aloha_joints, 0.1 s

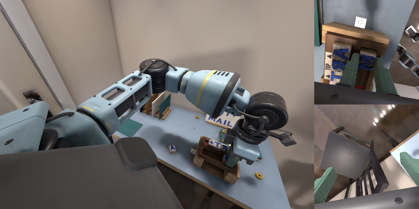R joints 158 43 -89 109 -53 106 -108, 387 -190 324, 0 0 -100, 0 100 0, 110. L joints 129 30 -97 103 -83 86 10, 493 114 87, 1 1 -100, -88 -47 -1, 26. Torso joints 374. Base. Head 57 35. Camera 173 74 453, 44 69 -57, 84 -54 0
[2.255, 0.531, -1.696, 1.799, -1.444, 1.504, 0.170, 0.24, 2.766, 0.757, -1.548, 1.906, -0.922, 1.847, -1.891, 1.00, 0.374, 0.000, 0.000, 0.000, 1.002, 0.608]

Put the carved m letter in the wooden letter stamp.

[2.253, 0.519, -1.697, 1.786, -1.444, 1.504, 0.169, 0.20, 2.766, 0.757, -1.549, 1.904, -0.922, 1.848, -1.893, 1.00, 0.374, 0.000, 0.000, 0.000, 1.000, 0.608]
